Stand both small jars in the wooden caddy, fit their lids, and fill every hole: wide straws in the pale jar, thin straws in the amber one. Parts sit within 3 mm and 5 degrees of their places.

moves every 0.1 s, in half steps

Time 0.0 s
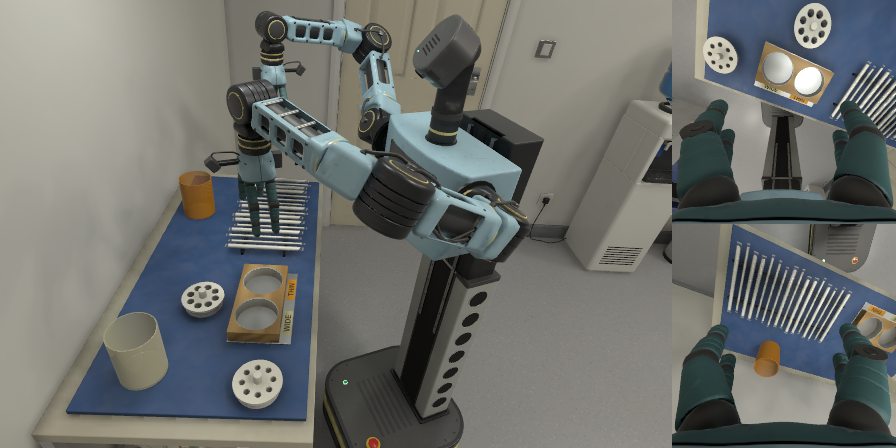C536 R462611533500600501536501407112t519434631i519566631m481566631r481434631e530570566 L468620421500600500463500593112t519566631i519434631m481434631r481566631e525578372

R504498499 L504498499
L514498488
L532500472
L558500445
L583498422
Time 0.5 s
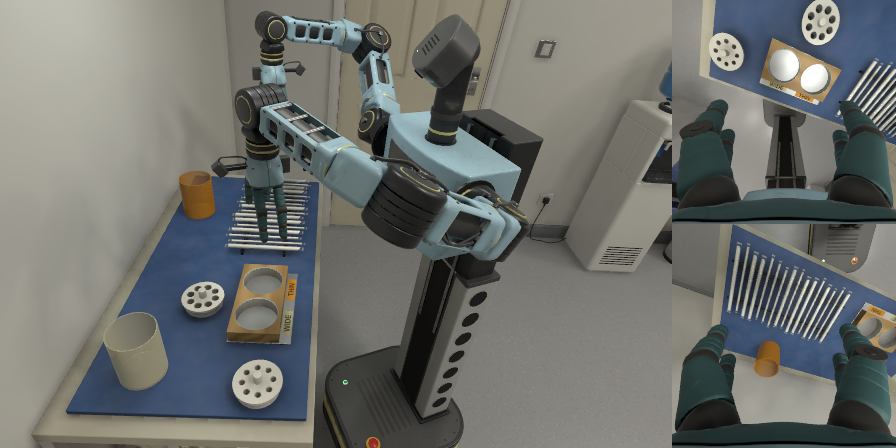C536 R462611533500600500536500407112t519434631i519566631m481566631r481434631e530570566 L474620416500600500463500593112t519566631i519434631m481434631r481566631e529578367

L604498403
L615498392
L621500386e617518401
L624500386
L624500386
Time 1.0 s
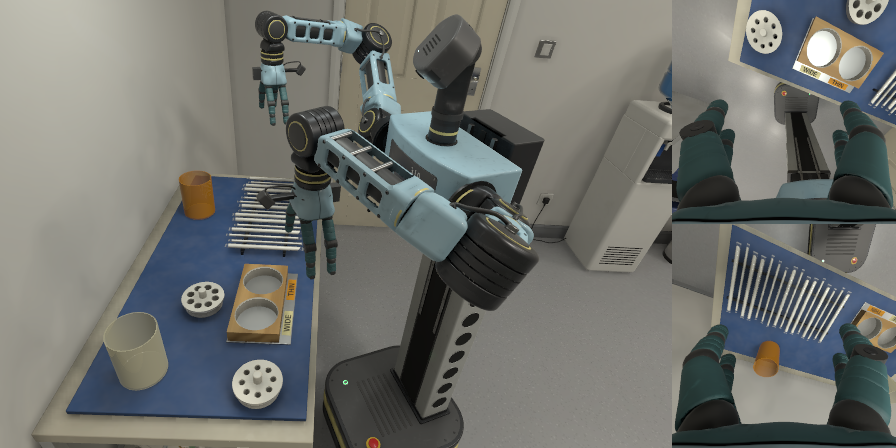C536 R462611533500600500536500407112t519434631i519566631m481566631r481434631e530570566 L498620392499600500463499593112t519566631i519434631m481434631r481566631e551581344

L624500386
L625500384
L625500384
L619498390
L611498399
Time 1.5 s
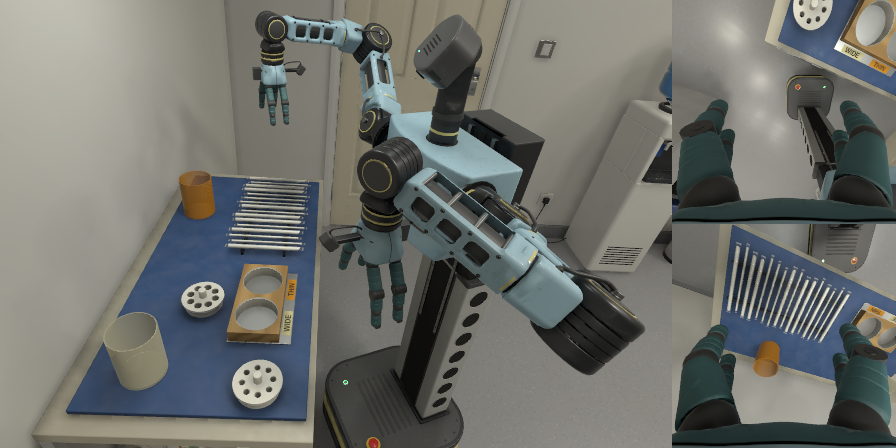C536 R462611533500600500536500407112t519434631i519566631m481566631r481434631e530570566 L523620368499600501463499593112t519566631i519434631m481434631r481566631e581594333

R501500501 L589498419e598544505
L561500445e571522510
L538500467e547502512
L524500478e531500508
L515498487e520498505
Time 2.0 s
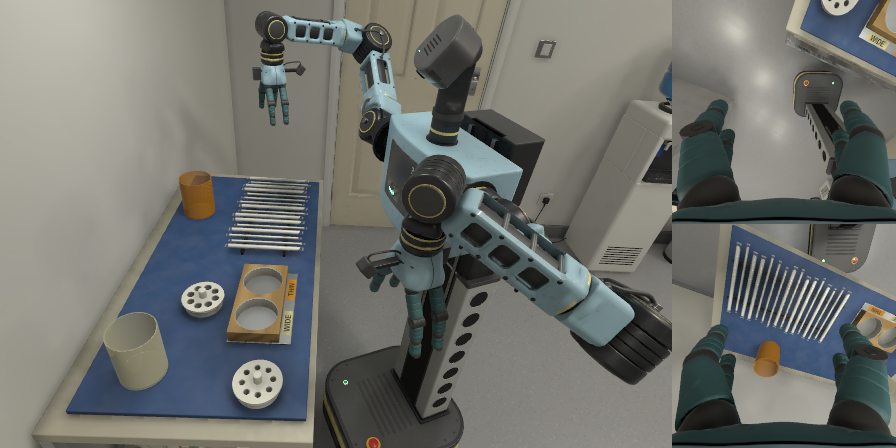C536 R462611533500600500536501407112t519434631i519566631m481566631r481434631e530570566 L534620357500600500463500593112t519566631i519434631m481434631r481566631e597600334

hold
hold
hold
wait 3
L504500501
hold
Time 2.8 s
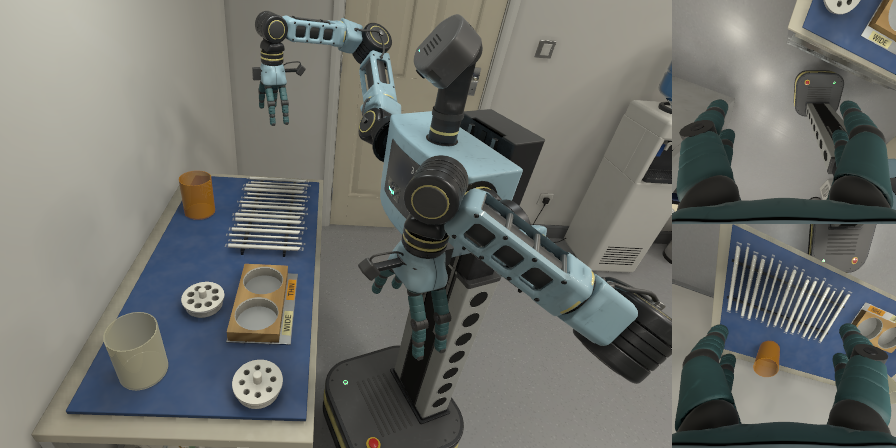C536 R462611533500600501536501407112t519434631i519566631m481566631r481434631e530570566 L534620357500600500463500593112t519566631i519434631m481434631r481566631e598600334

L504498501
hold
hold
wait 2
R497500506497504500500
R489504517490512502500e499520513
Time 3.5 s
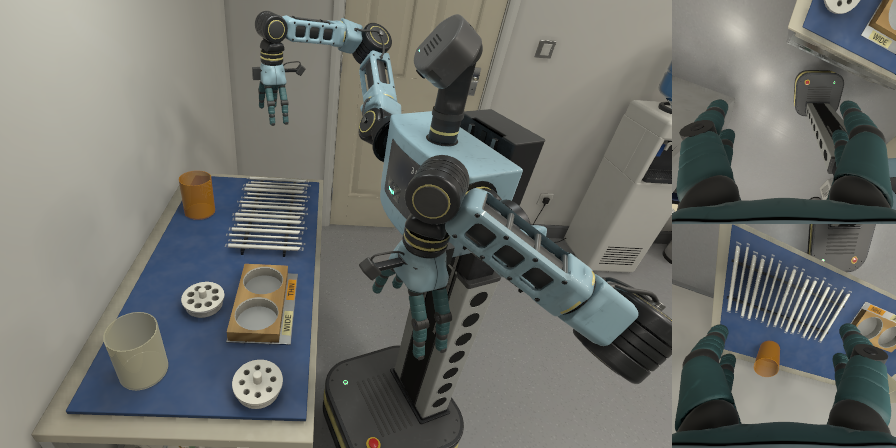C536 R461611533500600500535500406112t519434631i519566631m481566631r481434631e530570566 L535620357500600500463500593112t519566631i519434631m481434631r481566631e598600334

R475514537480524503500e493544527
R460530556470538502500e487572540
R443550568462550499500e474594544
R428578569456556494500e458614540
R413606553456560485500e434626528
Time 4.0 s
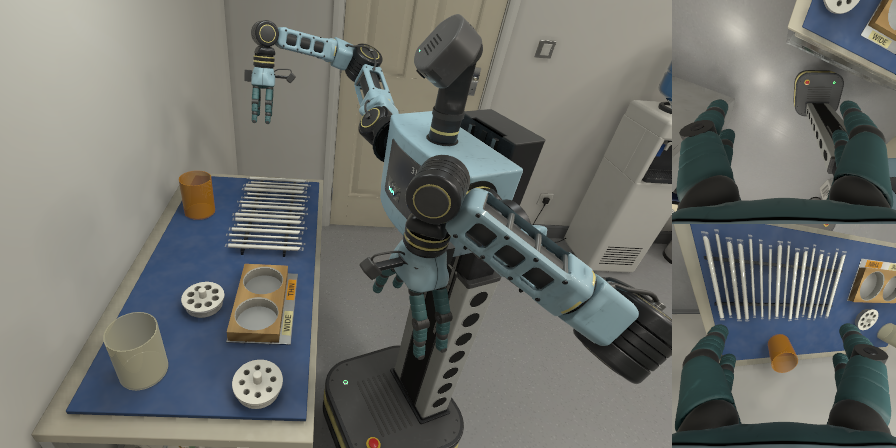C536 R450621545496597474504474403112t519434631i519566631m481566631r481434631e526585573 L535620357500600500463500593112t519566631i519434631m481434631r481566631e598600334

R401632525460558475500e411630509
R391644487471552467500e388618484
R386640449487544465500e369600455
R385622420504538465500e361568428 Le499498501
R389590407521532470500e364534411
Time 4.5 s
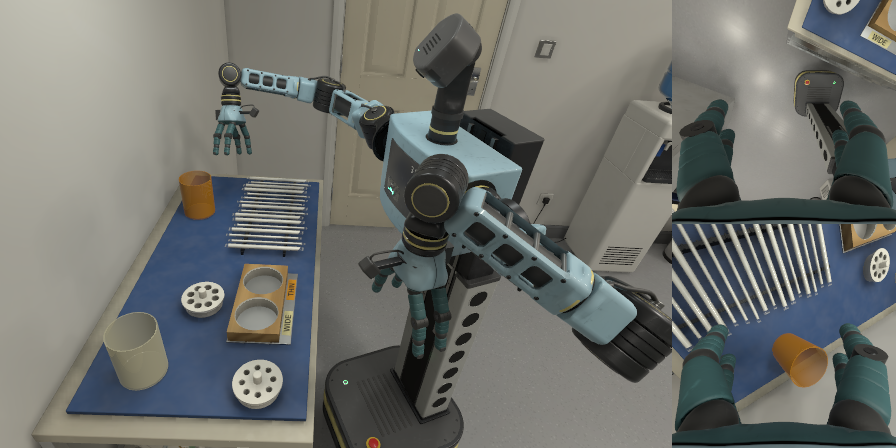C536 R427650539507591458463464415112t519434631i519566631m481566631r481434631e502610569 L534620357500600500463500593112t519566631i519434631m481434631r481566631e599600334

R395546410535530481500e375494396 Le500502500
R402504426547528492500e395464393 Le500502500
R411468448552526503500e416444397
R423444468551524510500e440436406
R437432484544522515500e460442423
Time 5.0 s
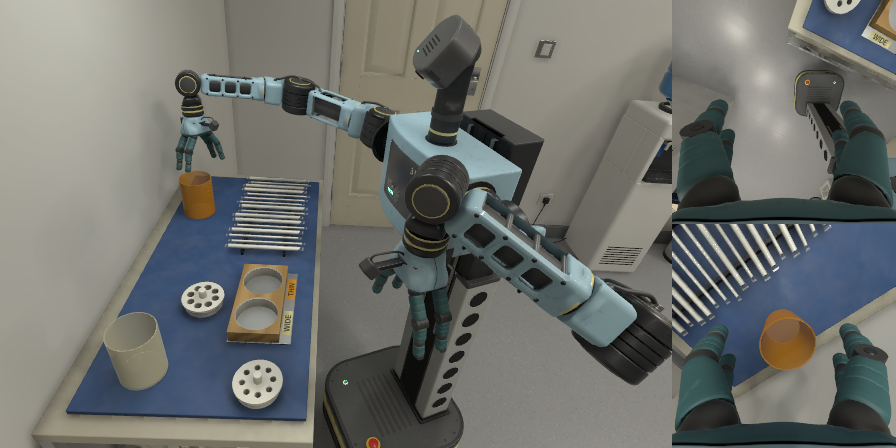C536 R407649527507599488445493417112t519434631i519566631m481566631r481434631e479604547 L535620357500600500463500593112t519566631i519434631m481434631r481566631e599600334

R455438495533518515500e476454444
R473454499521512512500
hold
hold
R501498501501502501500
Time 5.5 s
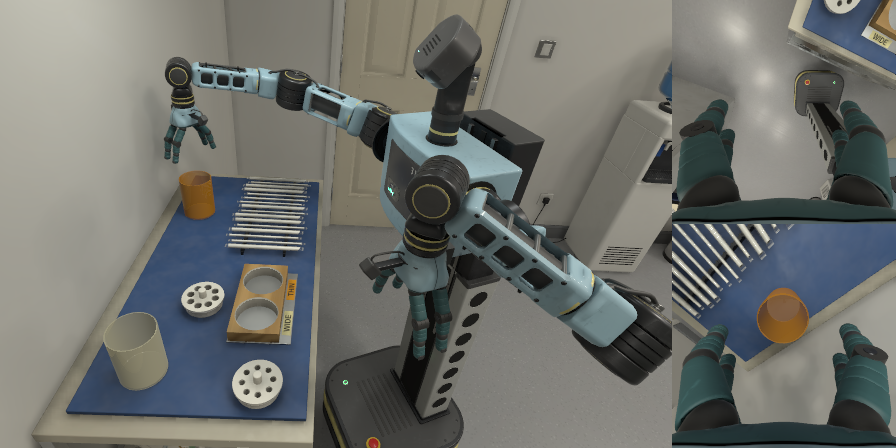C536 R401642527500600500440500420112t519434631i519566631m481566631r481434631e476597540 L535620357500600500463500593112t519566631i519434631m481434631r481566631e599600334

hold
hold
R501516501
R501536501
R501562501
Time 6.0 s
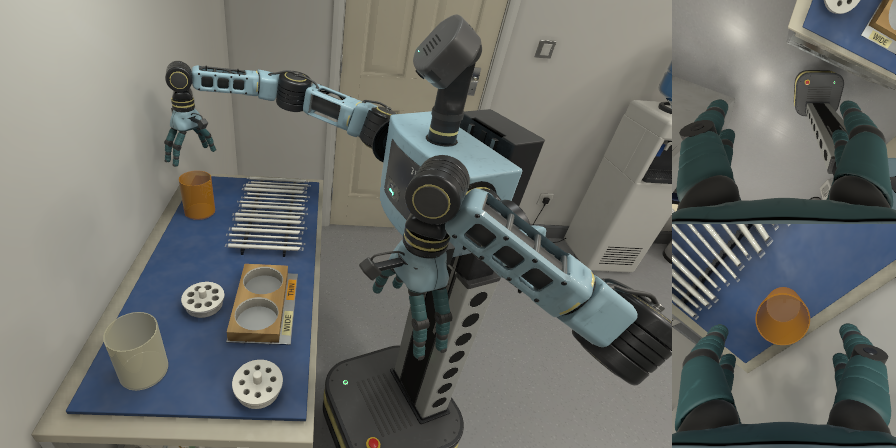C536 R401646527500600500439500421112t519434631i519566631m481566631r481434631e476598541 L535620357500600500463500593112t519566631i519434631m481434631r481566631e598600334

R501580501
R501586501
R501584504
R503578503
R504570501
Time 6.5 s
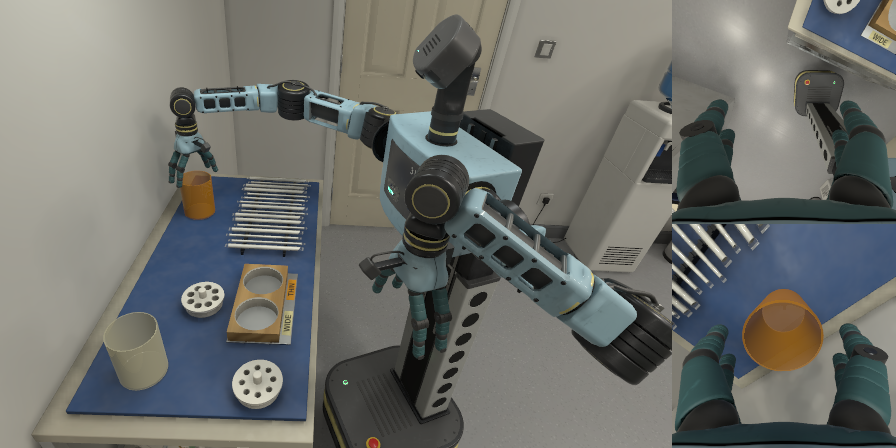C536 R401664528500600500439500421112t519434631i519566631m481566631r481434631e476605542 L535620357500600500463500593112t519566631i519434631m481434631r481566631e598600334

R503558500
R503544500
hold
R503510500
hold
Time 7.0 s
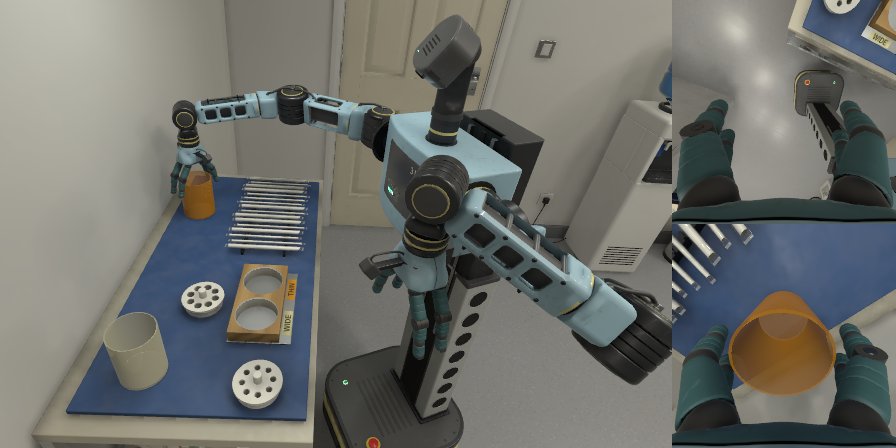C536 R401671528500600500439500421112t519434631i519566631m481566631r481434631e476609542 L535620357500600500463500593112t519566631i519434631m481434631r481566631e599600334

hold
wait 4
R504496501e500494497
Re497492497
hold
hold
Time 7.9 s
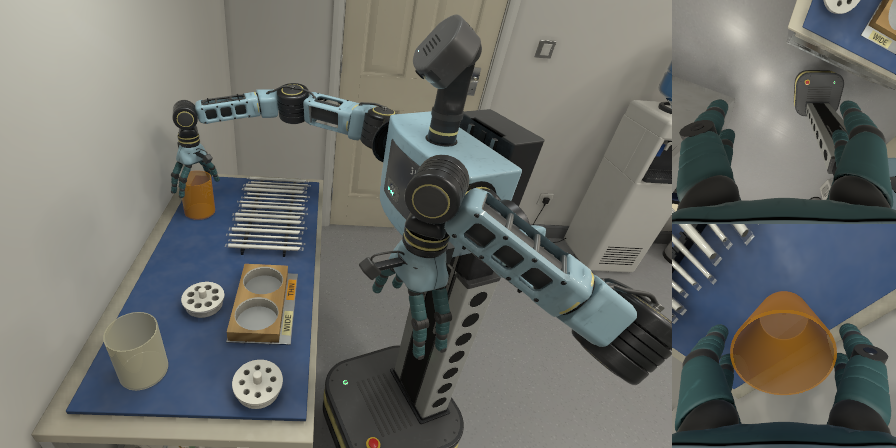C536 R401671528500600500439500421112t519434631i519566631m481566631r481434631e476608542 L535620357500600500463500593112t519566631i519434631m481434631r481566631e598600334

hold
Rt500506500i500494500m500494500r500506500
Rt500512500i500488500m500488500r500512500
Rt500512500
Rt500511500i500489500m500489500r500511500
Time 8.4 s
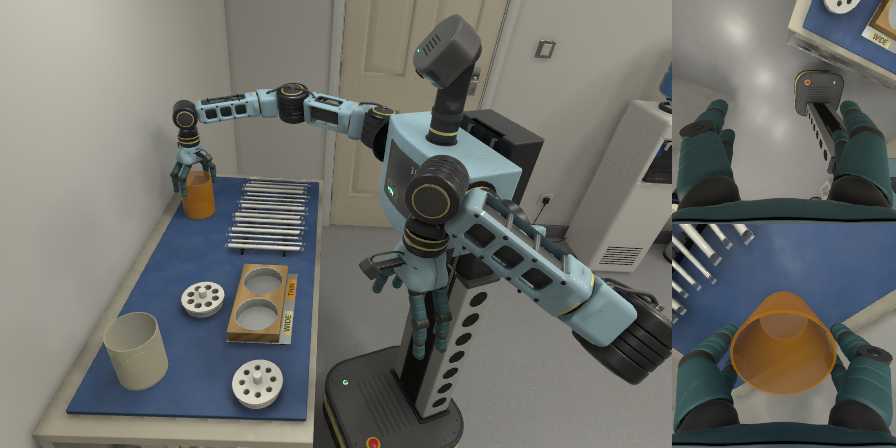C536 R401671528500600500439500421092t519446631i519555631m481555631r481445631e476608542 L535620357500600500463500593112t519566631i519434631m481434631r481566631e599600334

Rt500511500i500489500m500489500r500511500
Rt500509500i500489500m500489500r500511500
Rt500503500i500495501m500494501r500505501
Rt500507501i500486502m500485502r500513502
R503498500t500512501i500479501m500478501r500520501
Rt500513501m500479501
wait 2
R503480497
R507462493500502500500
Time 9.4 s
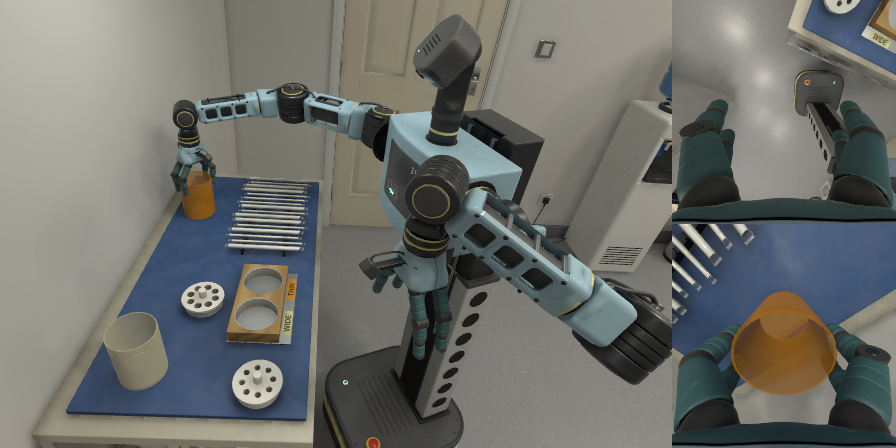C536 R401670528500600500439500421083t519451631i519550632m481550632r481449632e476607543 L535620357500600500463500593112t519566631i519434631m481434631r481566631e599600334

R522450471500512500500
R540452444500526497500
R561456414499540496500
R573460392500550494500
R583464382500554494500e504480504
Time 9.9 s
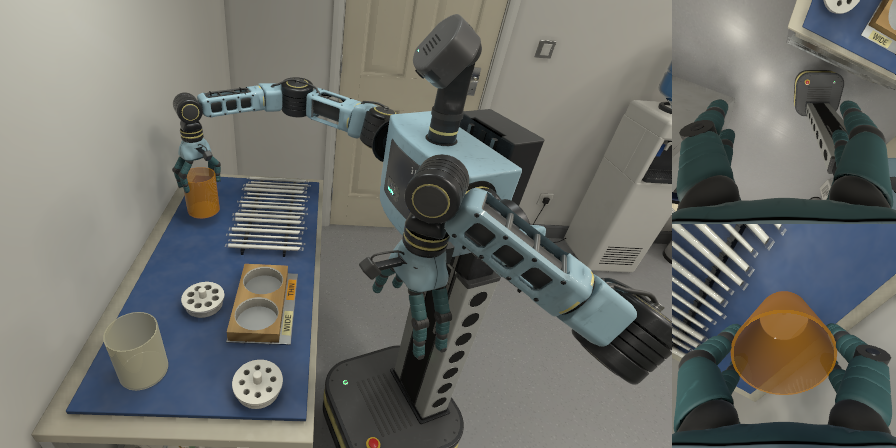C536 R410661515501600500424501434083t519451631i519550632m481550632r481449632e479604546 L535620357500600500463500593112t519566631i519434631m481434631r481566631e599600334

R587468378500556494500e499482496 L503500500
R590474378499556496500e497482492
R594480379499558496500e494484486
R597486379497558497500
R598492381497558497500
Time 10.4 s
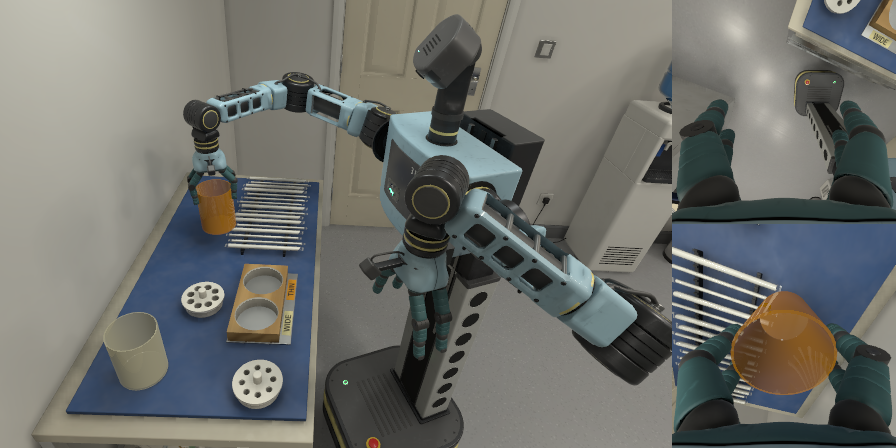C536 R428656488503600499404502471083t519451631i519550632m481550632r481449632e478600545 L535620357500600500463500593112t519566631i519434631m481434631r481566631e598600334

R598496383499560499500
R600500385499560499500
R598502386499558499500e479484449
R600504388500556500500e476482435
R598506392501556501500e476482424
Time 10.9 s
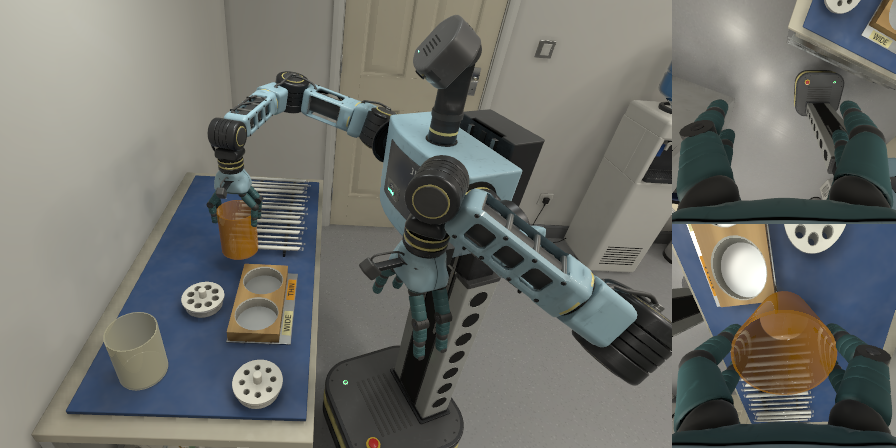C536 R448656463502600497401502514083t519451631i519550632m481550632r481449632e474597536 L535620357500600500463500593112t519566631i519434631m481434631r481566631e598600334

R594508396503556503500e477486417
R583510411503550503500e483484420
R569512428501542501500
R549516452500528500500
R528520474500516500500
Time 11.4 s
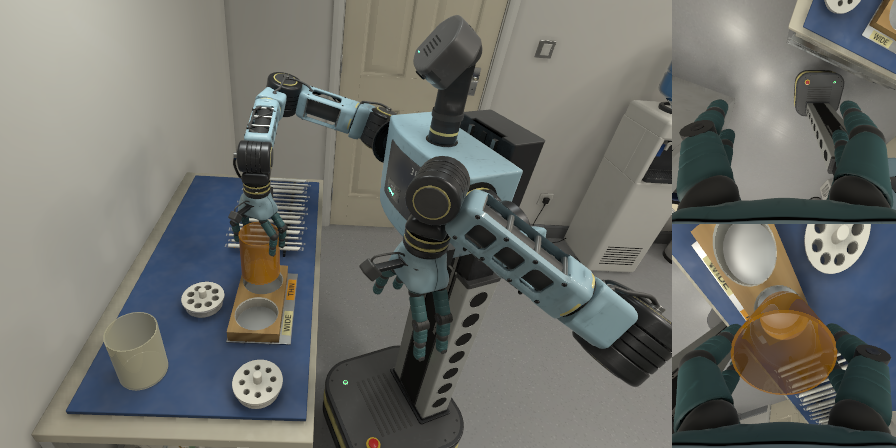C536 R464658444499600500412500547083t519451631i519550632m481550632r481449632e470594520 L535620357500600500463500593112t519566631i519434631m481434631r481566631e598600334

R513516490
hold
R501502501
hold
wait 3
R501498504
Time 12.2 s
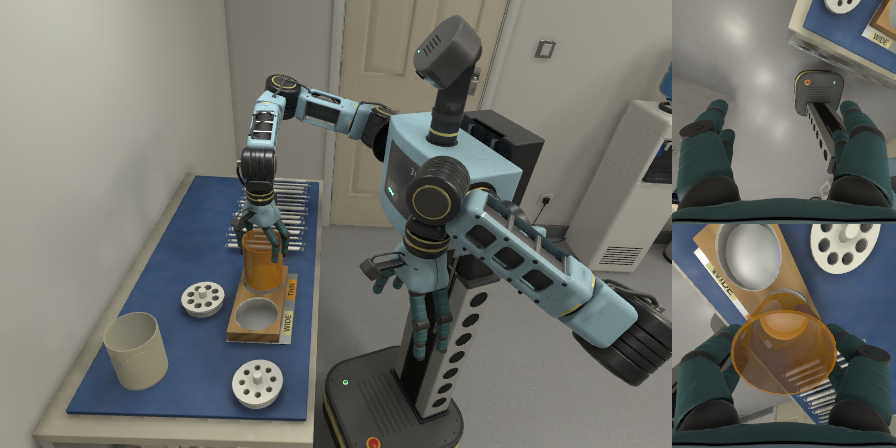C536 R465661442500600500413500550083t519451631i519550632m481550632r481449632e470595518 L535620357500600500463500593112t519566631i519434631m481434631r481566631e599600334

R500498506
hold
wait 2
R501500501
R500504500
R500508500499500499500
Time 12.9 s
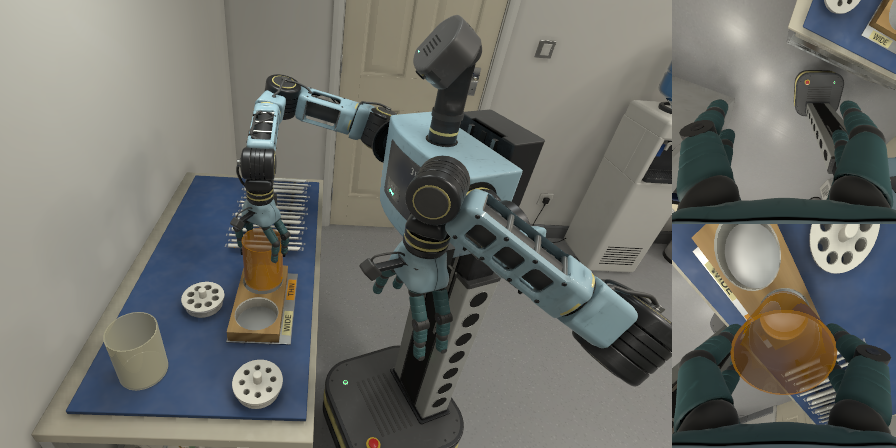C536 R465661443500600500413500550083t519451631i519550632m481550632r481449632e470595519 L535620357500600500463500593112t519566631i519434631m481434631r481566631e598600334

R499510501i501481500m501481500r501520500
R500510503
R500512503
R503512503
R501512501
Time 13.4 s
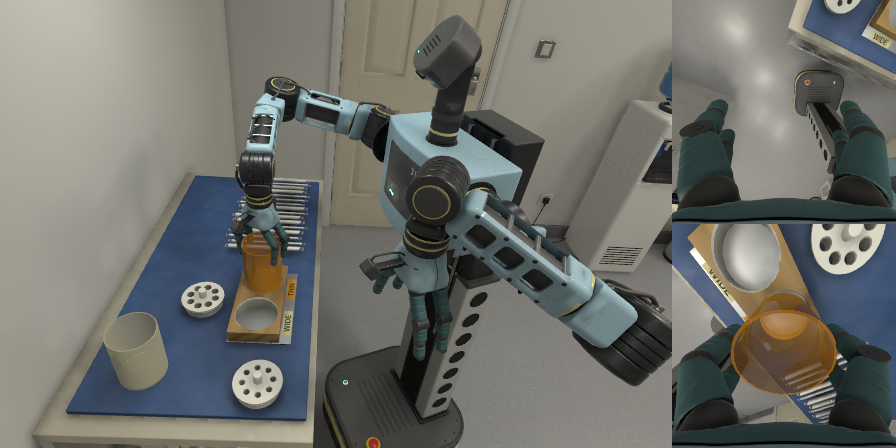C536 R465664443500600499413501550083t519451631i519550632m481550632r481450632e470597519 L535620357500600500463500593112t519566631i519434631m481434631r481566631e598600334

R503510503
R501512501i501481501m501480501r501520501
R503512503i501481501m501480501r501520501
R501512501t499512501i501481501m501480501r501520501
R501512501i501481500m501480500r501520500
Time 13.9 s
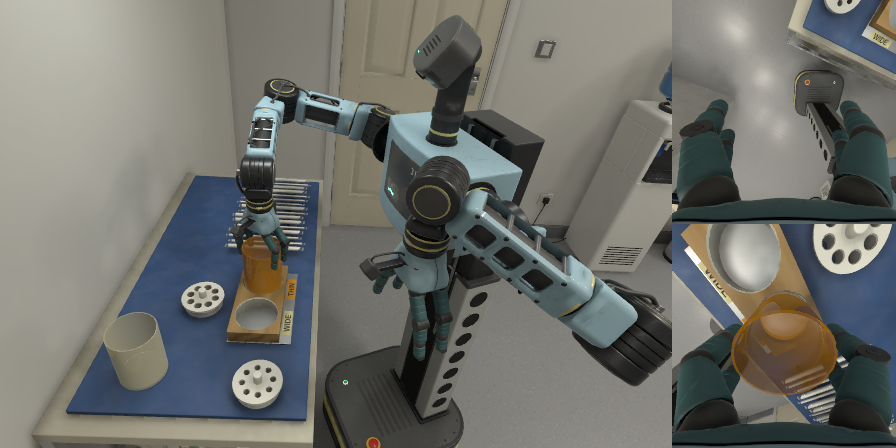C536 R465666443500600499413501550083t519451631i519550632m481551632r481450632e469598518 L535620357500600500463500593112t519566631i519434631m481434631r481566631e598600334

R501512501i501481500m501480500r501520500
R503512503i501481500m501480500r501519500
R501512504i501481500m501480500r501519500
R501512504i501481500m501480500r501519500
R501510501i501481500m501480500r501519500
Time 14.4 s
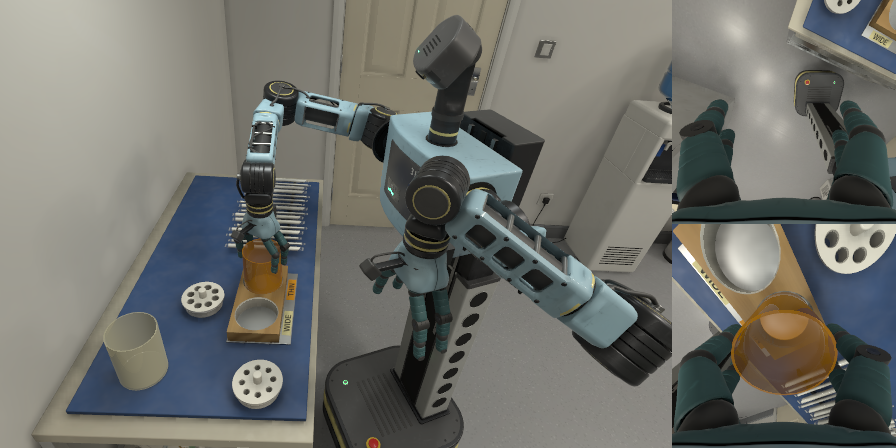C536 R465669443500600499413501550083t519451632i519550632m481550632r481450632e469599518 L535620357500600500463500593112t519566631i519434631m481434631r481566631e599600334

R501510501i501481500m501480500r501519500
Ri501481501m501480501r501520501
Ri501481501m501480501r501519501
R501500501i501481501m501480501r501519501
Ri501481501m501480501r501519501
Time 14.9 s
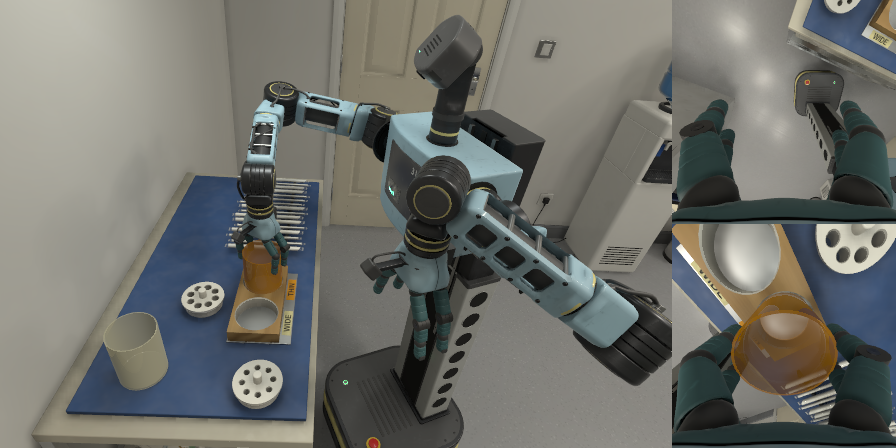C536 R465670443500600499413501550083t519451632i519550632m481551632r481450632e469600518 L535620357500600500463500593112t519566631i519434631m481434631r481566631e598600334

Ri501481500m501480500r501519500
Ri501481500m501480500r501519500
Ri501481500m501480500r501519500
Ri501481501m501480501r501519501
Rt500509501i501487501m501486501r501514501
Rt500502500i500496500m500496500r500504500
Rt500499500i500501500m500501500r500499500
Rt500496500i500503500m500503500r500497500
Rt500494500i500505500m500505500r500495500
Rt500486500i500514500m500514500r500485500
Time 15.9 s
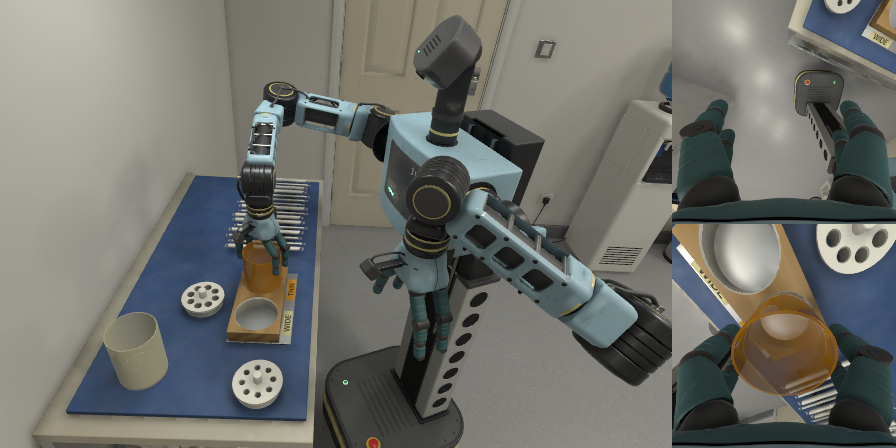C536 R465670442500600499413501550093t519445632i519555631m481555631r481445632e469600518 L535620357500600500463500593112t519566631i519434631m481434631r481566631e598600334

Ri500512500m500512500r500488500
Ri500508500m500507500
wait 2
R500494503
R500478503
R500456503
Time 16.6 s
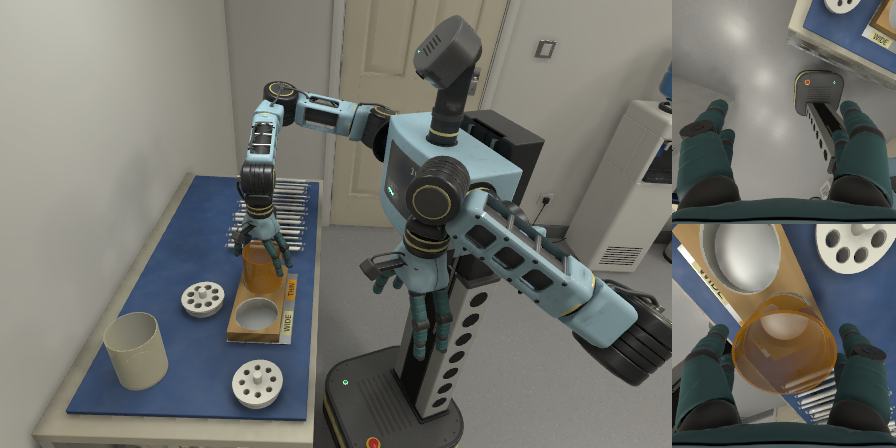C536 R465669442500600499413501550112t519435631i519566632m481565631r481435631e469599518 L535620357500600500463500593112t519566631i519434631m481434631r481566631e598600334

R501434501
R501424501
R501432501
R501448501
R503470503
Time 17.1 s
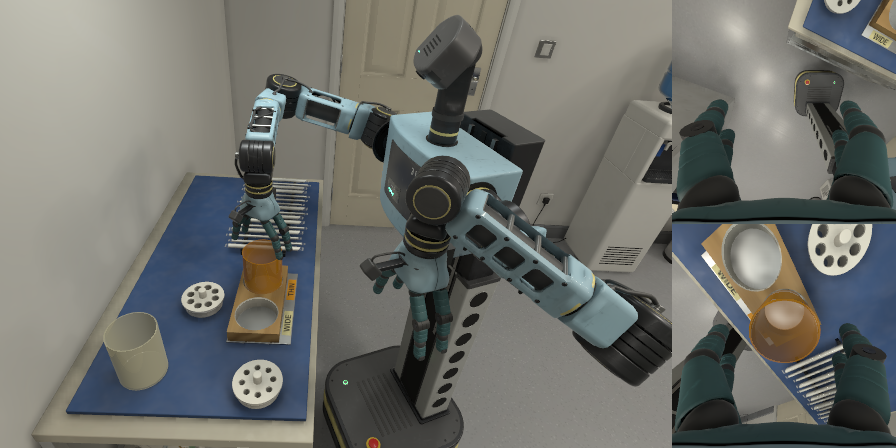C536 R465655442500600499413501550112t519435631i519566632m481565631r481435631e470595519 L535620357500600500463500593112t519566631i519434631m481434631r481566631e598600334

hold
hold
hold
hold
B501504500
B502515501
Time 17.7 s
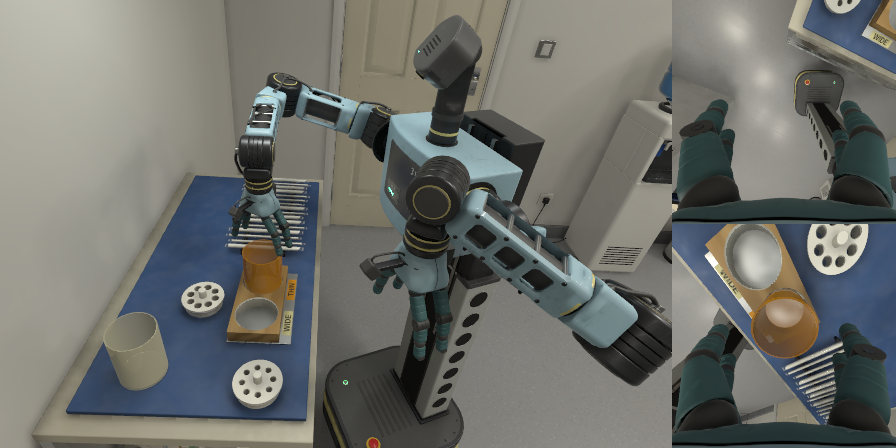C536 R465654442500600499413501550112t519435631i519566632m481565631r481435631e470594519 L535620357500600500463500593112t519566631i519434631m481434631r481566631e599600334

B503530503
B504542504
R507498487503500500500 B505549505
B506549505
B505544505
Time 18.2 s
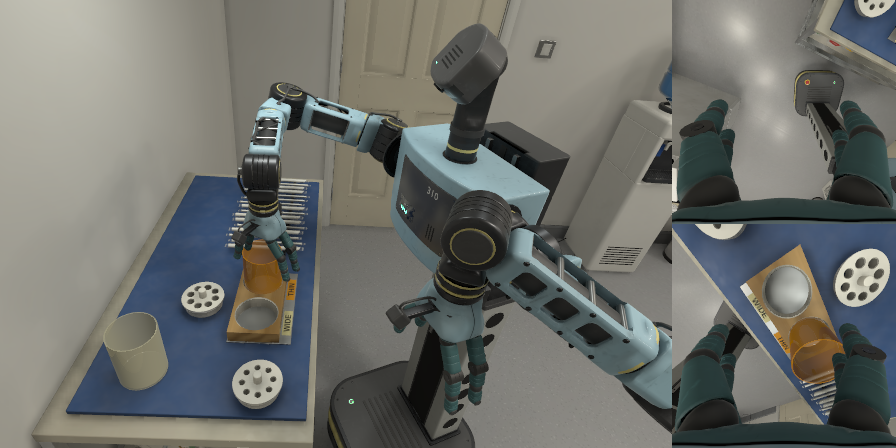C536 R471654419500600500412500548112t519435631i519566632m481565631r481435631e475594496 L542620334500600501462500592112t519566631i519434631m481434631r481566631e606600314

B504534503
B502520502
hold
hold
hold
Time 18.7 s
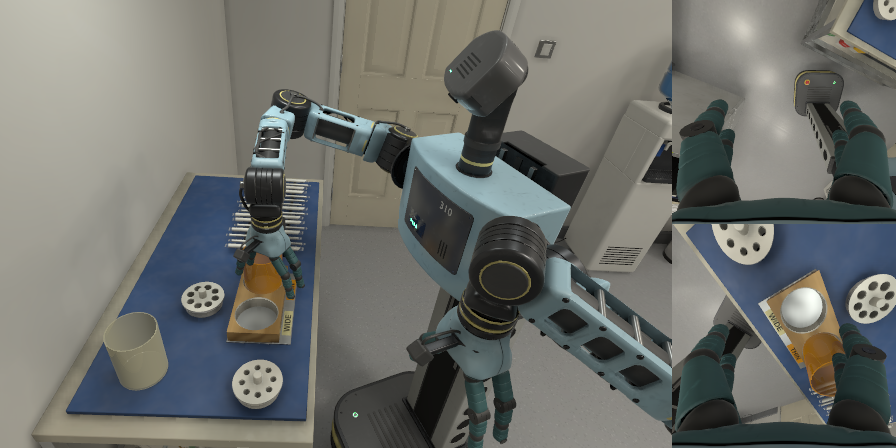C536 R474654410501600500412501548112t519435631i519566632m481565631r481435631e478594487 L546620326500600500461500592112t519566631i519434631m481434631r481566631e609600305

hold
hold
hold
hold
hold
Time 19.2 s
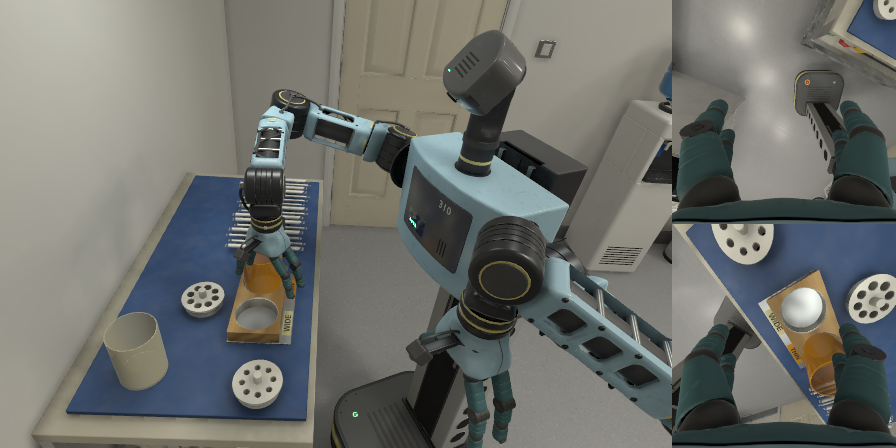C536 R474654410501600500412501548112t519435631i519566632m481565631r481435631e477594486 L546620325500600500461500592112t519566631i519434631m481434631r481566631e610600305

hold
hold
hold
R483498492494500503500t500499500m500501500r500499500
R461498482489500506500
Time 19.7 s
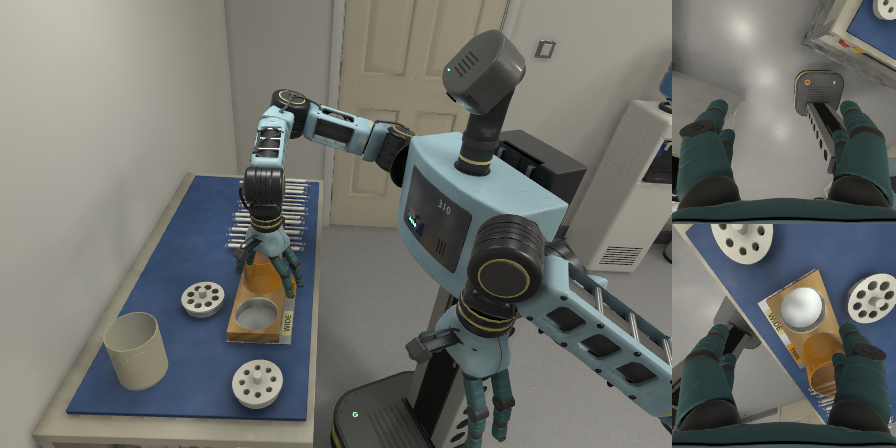C536 R473654410500600499412501548112t519434631i519566632m481565631r481434631e477594486 L546620326500600500461500592112t519566631i519434631m481434631r481566631e610600305

R430500469482502510500
R407500458475502515500
R386500449471502516500
R374498443469502518500e495518476
R369498440469502518500e495518465
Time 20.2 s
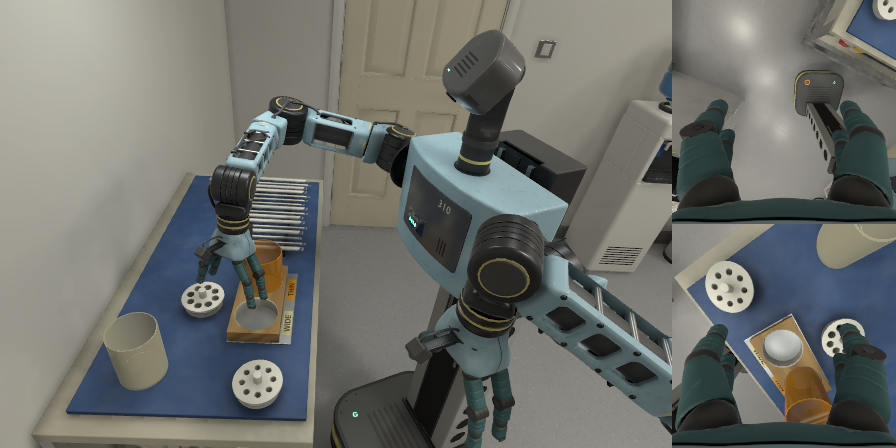C536 R453654400492598482413501549112t519434631i519566632m481566631r481433631e476598484 L545620326500600500461500592112t519566631i519434631m481434631r481566631e610600305

R367498439469502520500e496518458
R366498438469500520500
R367498439466500520500
R379498444468502519500
R393500453469502518500
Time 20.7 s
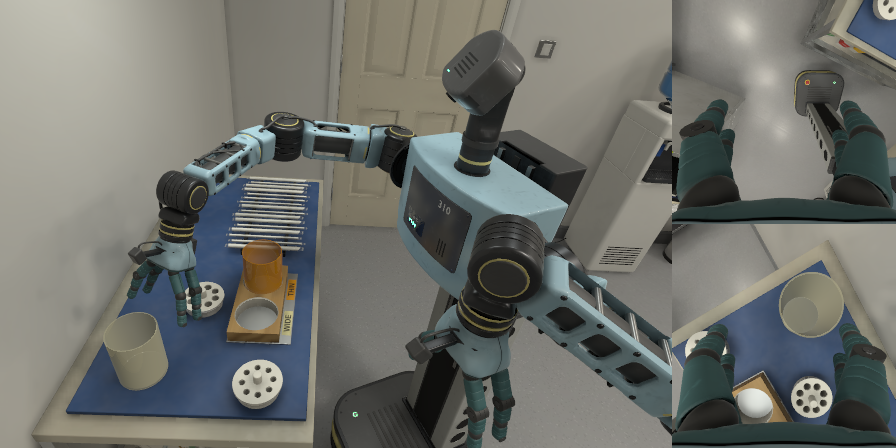C536 R424653386480590462413501549112t519434631i519566632m481566631r481433631e476604472 L545620326500600500461500592112t519566631i519434631m481434631r481566631e610600305

R419500463476502516500
R441500474482502513500
R469498486
hold
R497498500
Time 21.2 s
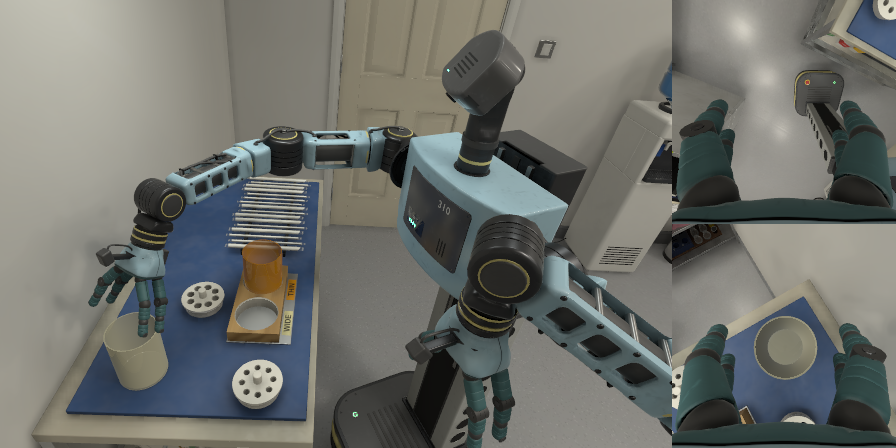C536 R412653380473583452413500550112t519434631i519566632m481566631r481433631e477608465 L546620326500600500461500592112t519566631i519434631m481434631r481566631e610600305

hold
hold
R501514504
R501530504
R500548506
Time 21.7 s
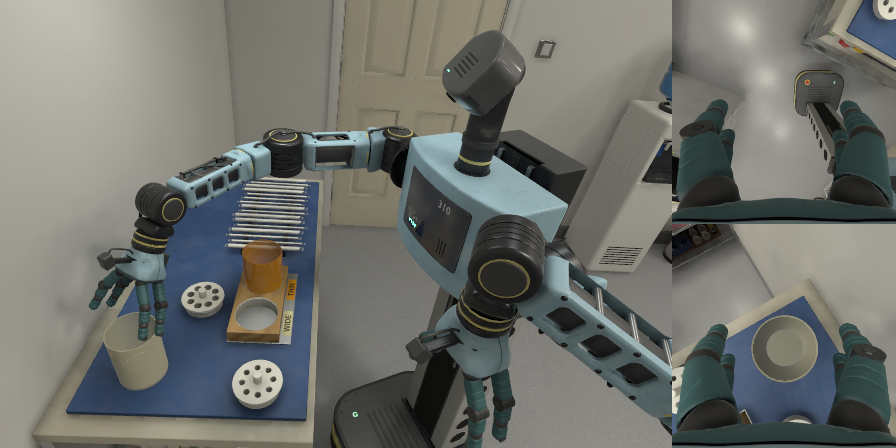C536 R411657380472583452413500550112t519434631i519566632m481566631r481433631e477609465 L546620326500600500461500592112t519566631i519434631m481434631r481566631e610600305

R499558504499500501500e501522496
R500562506
R501560504
R503550503
R503538503
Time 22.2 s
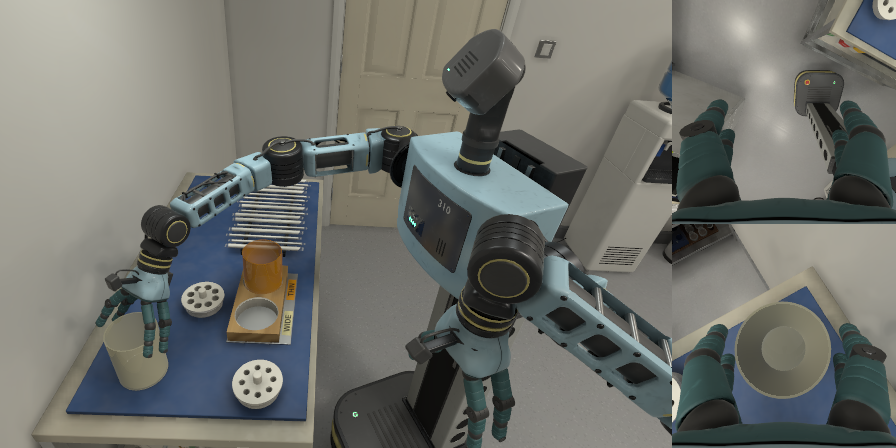C536 R411669381472583452413500550112t519434631i519566632m481566631r481433631e477614465 L545620326500600500461500592112t519566631i519434631m481434631r481566631e610600305

R503522503
hold
hold
hold
Rt500506500i500495500m500494500r500506500
Rt500512500i500489500m500488500r500512500
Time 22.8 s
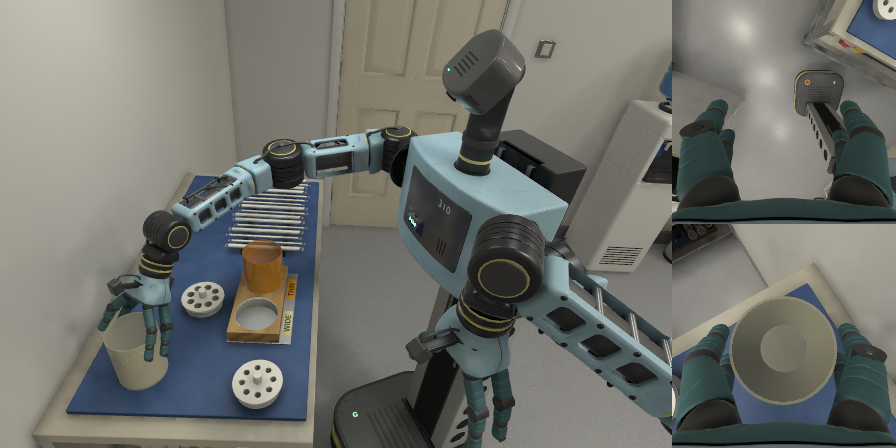C536 R411671381472583452413500550109t519437632i519563632m481563632r481437632e477616464 L546620326500600500461500592112t519566631i519434631m481434631r481566631e610600305

Ri500489499
Rt500510499i500490499m500490499r500510499
Rt500511499i500490499m500490499r500510499
Rt500497500i500502500m500489500r500510500
Rt500502501i500495501m500496501r500503501
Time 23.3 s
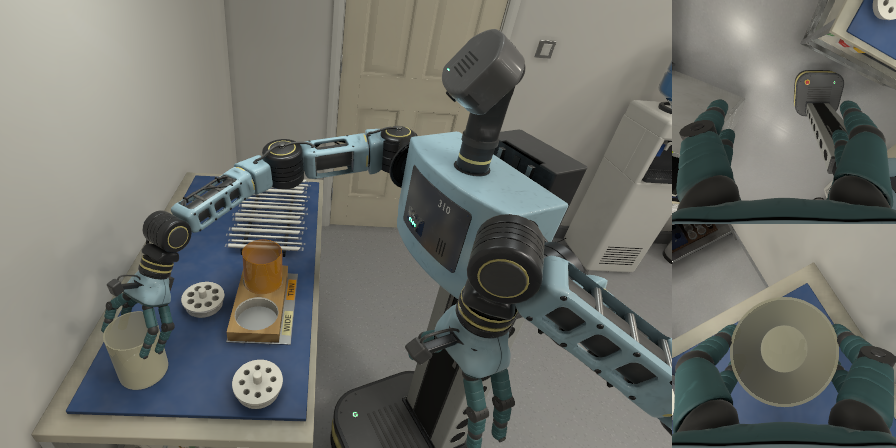C536 R411671381472583452413500550093t519446631i519555631m481552631r481448631e477616464 L545620326500600500461500592112t519566631i519434631m481434631r481566631e610600305

Rt500508501i500485502m500488502r500510502
R501498504t500516500i500477501m500481501r500519501
Rt500516501i500477501m500478501r500522501
hold
Rm500478501
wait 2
R503482503
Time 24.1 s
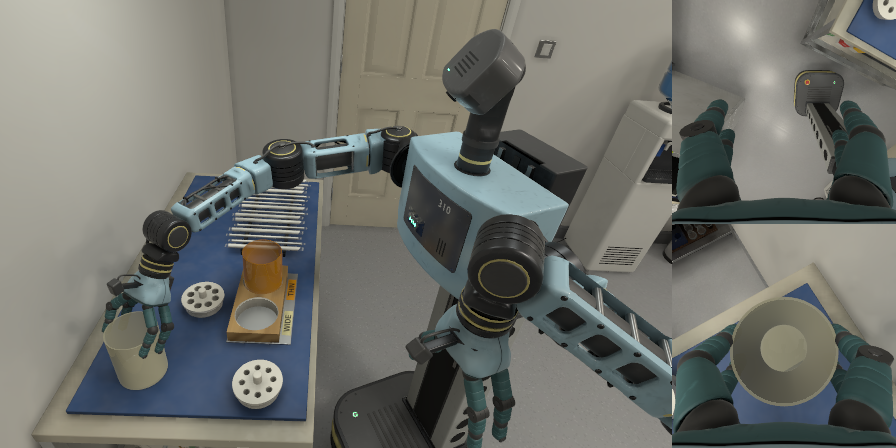C536 R411671381472583452413500550087t519449631i519552631m481551631r481449632e477616464 L546620326500600500461500592112t519566631i519434631m481434631r481566631e610600305

R507464507
R526450522500492497500
R550446543501484496500
R579448562503474497500e489470603 Le500498500
R596448576503468497500e497470616
